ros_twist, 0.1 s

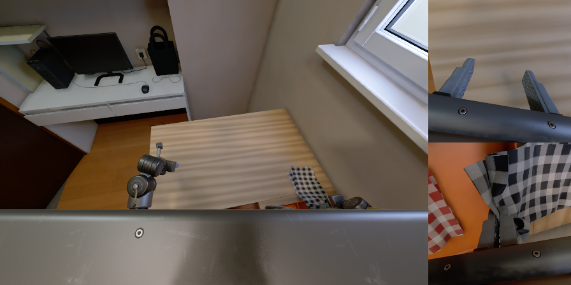R 224 -549 80, 21 -12 -97, 96 20 18, 4. L 419 233 146, 42 -3 -91, -17 -98 -5, 70. Base. Head 0 58. Camera 119 0 844, 53 0 -85, 0 -100 0

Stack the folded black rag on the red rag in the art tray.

right_twist: {linear: {x: 0.000, y: -0.001, z: -0.022}, angular: {x: 0.00, y: 0.00, z: 0.00}}
right_gripper: {position: 0.005}
left_twist: {linear: {x: 0.000, y: 0.000, z: 0.000}, angular: {x: 0.00, y: 0.00, z: 0.00}}
left_gripper: {position: 0.070}
cmd_vel: {linear: {x: 0.000, y: 0.000}, angular: {z: 0.00}}
head: {pan: 0.00, tilt: 0.00}
